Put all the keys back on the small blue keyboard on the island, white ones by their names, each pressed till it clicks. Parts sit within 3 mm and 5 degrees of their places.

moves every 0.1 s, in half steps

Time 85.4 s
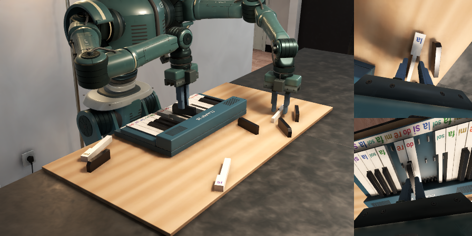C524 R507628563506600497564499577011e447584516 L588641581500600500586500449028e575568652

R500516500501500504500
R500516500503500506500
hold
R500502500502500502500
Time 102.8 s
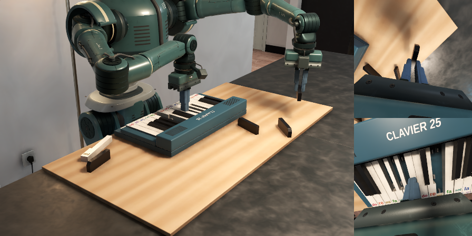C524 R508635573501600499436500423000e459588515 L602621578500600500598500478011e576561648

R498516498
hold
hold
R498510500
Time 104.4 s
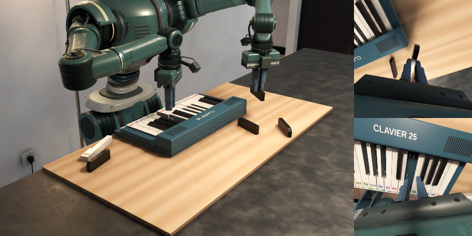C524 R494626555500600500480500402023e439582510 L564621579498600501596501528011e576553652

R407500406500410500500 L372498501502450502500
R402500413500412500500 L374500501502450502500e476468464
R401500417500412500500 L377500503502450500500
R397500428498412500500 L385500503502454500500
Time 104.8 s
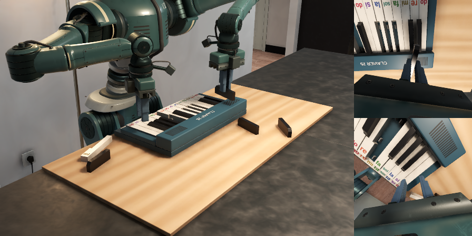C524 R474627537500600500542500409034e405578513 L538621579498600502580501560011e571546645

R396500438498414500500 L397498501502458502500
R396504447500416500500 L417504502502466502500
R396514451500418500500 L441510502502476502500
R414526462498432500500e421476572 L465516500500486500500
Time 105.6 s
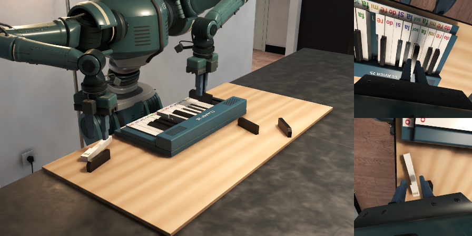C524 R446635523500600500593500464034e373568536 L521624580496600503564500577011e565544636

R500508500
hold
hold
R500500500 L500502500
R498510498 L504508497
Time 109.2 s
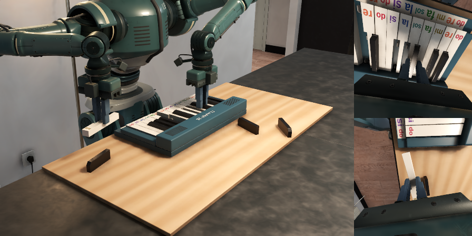C524 R451623525500600500585500447015e375569534 L522635579500600498564501577017e565548633

R579502535500576500500 L500490500
R589502544500586500500 L502480500
R590502552500590500500e603530428 L504470497
R589500556500592500500e609524437 L506466497500502500500
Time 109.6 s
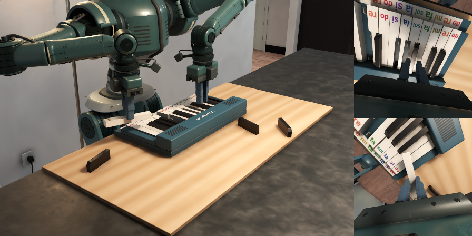C524 R469623535499600500539500408015e393575519 L522630579500600498564501577017e565546634

R585500561500594500500e617518448 L519472491500508500500
R582502567500596500500 L539484481500514500500e508500513
R581502573500596500500 L566492469500522500513e512510510
R578500576500594500500 L592498456502530500500
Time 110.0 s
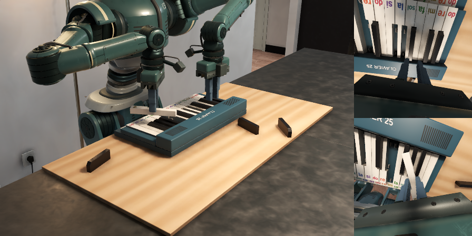C524 R486624549499600500473499404015e419578510 L533626574500600498573501568026e566546637

R567502570502584502500 L611500449502538500500
R550506554502564500500 L620502443502542500500
R530508535500542500500 L622502441500544500500
R513510518500520500500 L624500440500544500500
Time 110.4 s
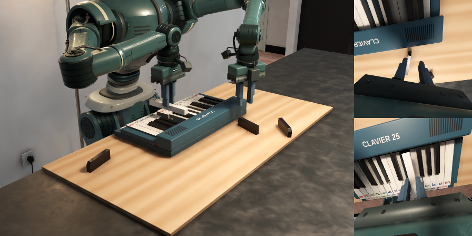C524 R495625559499600500437499422015e439581509 L558626562499600499590501543030e569554636

R503510506 L618502443500542500500
L607504447500538498500
R500502498 L593508452500534498500
L575518463500526498500
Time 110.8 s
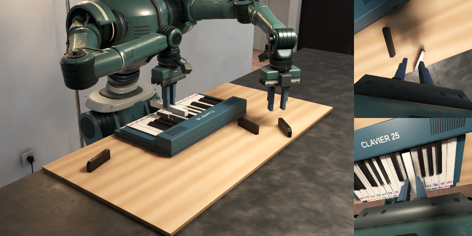C524 R495626559499600500436500423015e440582510 L580628552499600500598501519030e564563626

R500500500500502500500 L552528473500518498500
R500500500 L528528485500510498500
L509522492
L502512498
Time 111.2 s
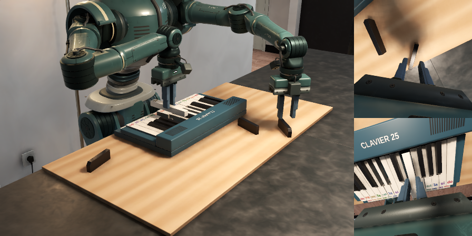C524 R495626559499600500436500423015e440582510 L585633550500600500599500513030e559570619

L500504498
hold
hold
R504506497498500498500 L500512500500502500500
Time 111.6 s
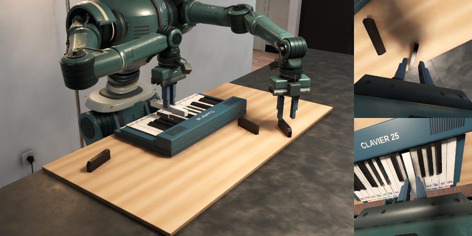C524 R496626559499600500436500424015e440582510 L585633549500600500599500513030e558571619

R507514495 L498524500
R506520497 L498528500
R502520498 L500524500
R498520500 L500516500
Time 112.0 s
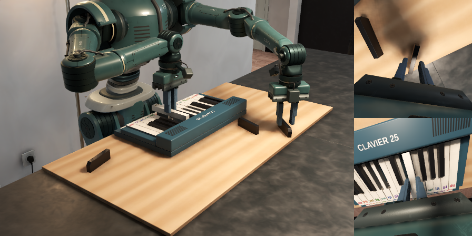C524 R496630559500600500436499423015e440583510 L585639549500600500599500512030e558573619

R498518500 L500510500500500500470
R500516500
R500514500
hold
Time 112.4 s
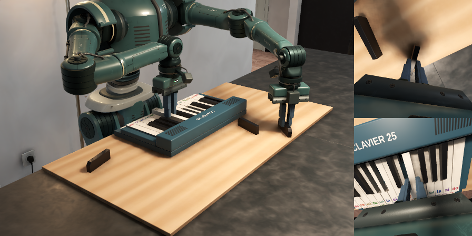C524 R496633559500600500436500424015e439585510 L585639549500600500599500512011e558574619

R500502500
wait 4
R500504500 L500494500
R500510500 L500488500
R500512500 L500476500
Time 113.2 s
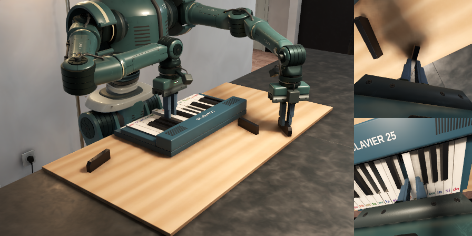C524 R497634559500600500436500424015e439586510 L585638549500600500599500512011e558573619

R498510500500498500510 L500464498
R498504500500498500506 L500452498
R500500500 L500448500
R500498498 L500450500
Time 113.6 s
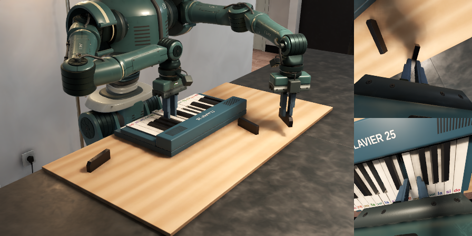C524 R496635559500600500436500423021e439586510 L585629549500600500599500512011e558569619

R500496498 L500456500
R500488500 L500466500
R500484500 L500476500
R502488502 L500488500
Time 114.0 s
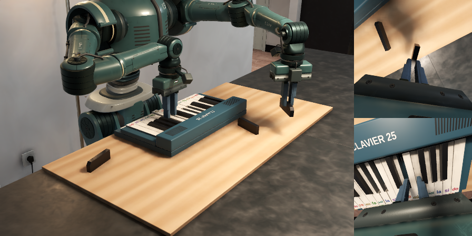C524 R496633559500600500436500423021e439585510 L585622549500600500599500512011e558565619

R502494502500500500479
R504498501
R502500502
R502502502
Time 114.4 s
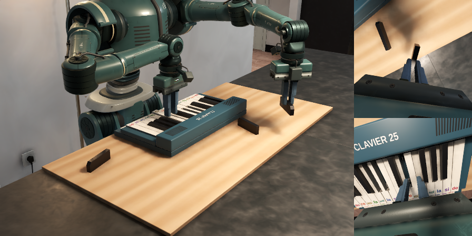C524 R497632559500600500436500423021e440585510 L585621549500600500599500512011e558565619

R500506502
R500510500
R500512500
R498514500
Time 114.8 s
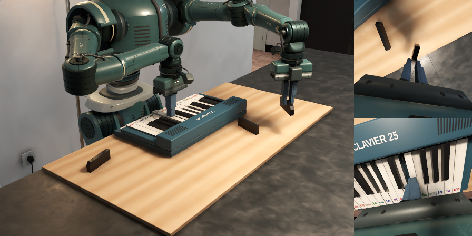C524 R497634559500600500436500423000e440586510 L585621549500600500599500512011e558565619

R498516500
R498518498
R498516498
R498516498
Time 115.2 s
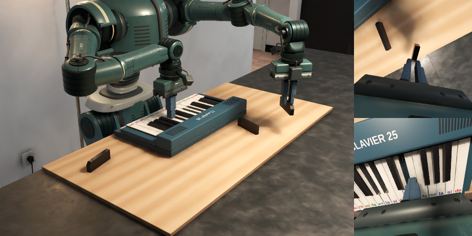C524 R497635559500600499436500423000e440586510 L585621550500600500599500512011e558565619

R498514498
R498510498
R498504500
hold
R498502500
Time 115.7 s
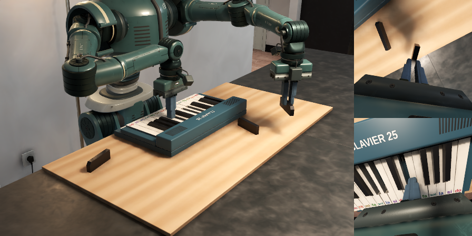C524 R497635559500600500436500423000e440586510 L585621549500600500599500512011e558565619

hold
hold
R500490500 L494498501500504500500
R500478500 L487496504500512500500
R500464498 L472496513498530500500
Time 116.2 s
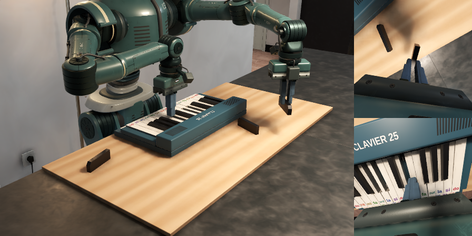C524 R497632559500600500436500423000e440585510 L583621550500600500600500506011e559564621

R497462494500496500500 L453498520498550500500
R484470480500482500500 L432500528500570500500e532470547
R467482463500466500530 L416500532500584500500e527470542
R447492440502448500500 L409500536500592500500
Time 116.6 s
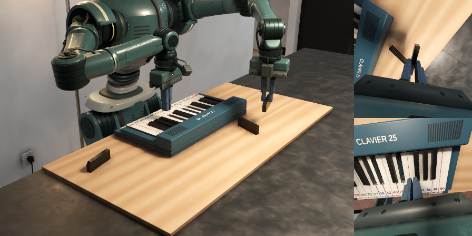C524 R492626553500600500450500413007e434582509 L568621556501600499589498454011e566558630

R434498420500430500500 L405500536500596500500
R424502409500420500500 L405500536500596500500
R421500408500416500500 L408500534502592498500
R419500406500416500500 L410500533502592498500
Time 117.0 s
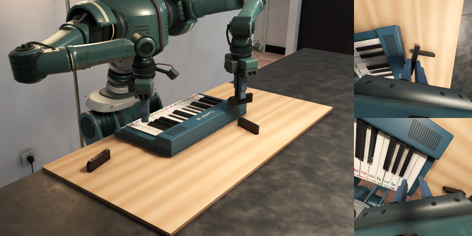C524 R477626535500600500505500400030e407578513 L548621563502600498539497408011e569555636

R419500406500416498500 L410500533502592498500
R419500406498414500500 L411500535502590498500
R420500408498414500500 L413500535502590498500e490490490
R424504411498418500500 L416500532502586498500
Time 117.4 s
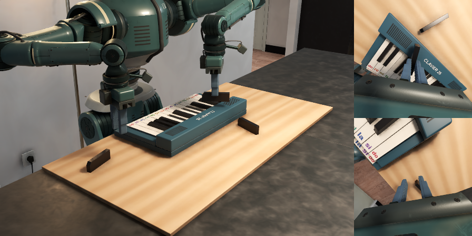C524 R460626515500600500561500421030e387573523 L530621570503600496474497404011e568554635

R427508417500424500500 L422500529504580497500
R442516435498440502500 L437506523504564497500
R462526456498458500500 L458512515502542500500
R480528477498476500500 L479516510500522500500
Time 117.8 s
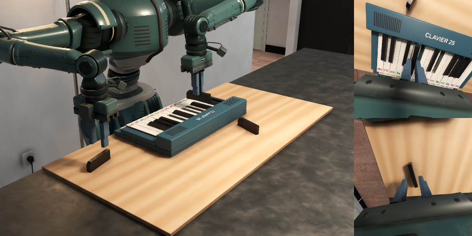C524 R450631503501600500586500450030e379570529 L518622575504600496437499422011e566554632

R492524491 L492514503500510500500
R500514500 L498510500
hold
R500500500
R500500500
hold
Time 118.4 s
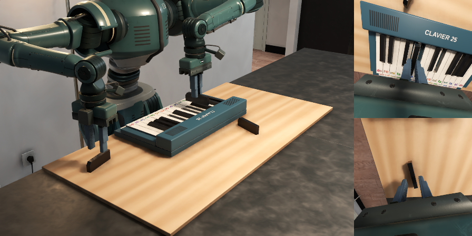C524 R449633502500600500587500451030e379570530 L517624575504600496435499424011e566555631

R502508500 L500506500
R502520500 L502512500498498500500
R500526500 L502518502
R500524500502498500500 L500522502498500500500
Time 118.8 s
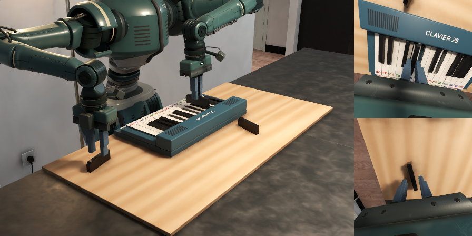C524 R450636502500600500587500451030e379570529 L518626575504600495436499423011e566556631

R500518500 L500520500
R500512500500500500470 L500518500
R500506500 L500516500502500502500
L500516500505500505500
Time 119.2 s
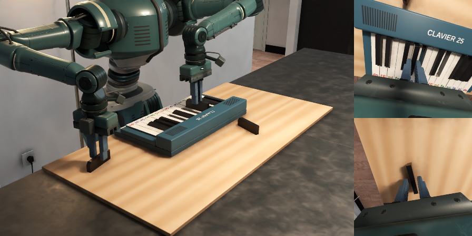C524 R450639502500600500587500452019e380570529 L518630575503600495436499423011e567559631

L500510500
hold
L500500500
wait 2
R500496500 L500504500502500502500
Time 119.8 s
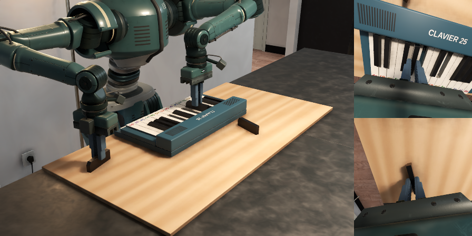C524 R450639502500600500587500452011e380570529 L518631575501600497436499423011e567560631

R500490500 L500512500503500506500
R500480500 L500516500
R500468500 L500518502
R500456500 L498518502502500500500
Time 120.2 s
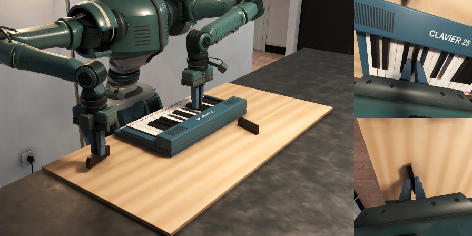C524 R450635502500600500587500452011e379570529 L518633575499600498436498423011e567562631

R502450500 L500520502
R502450500e500506498 L500516502
R502454500
R502462498 L500512502
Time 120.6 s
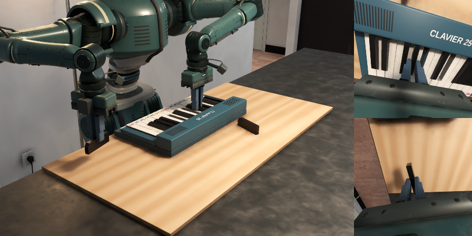C524 R449625502500600500588499452011e379570530 L518634575500600498436498423011e567562630

R502474498 L498506500
R502486498 L498504500
hold
hold
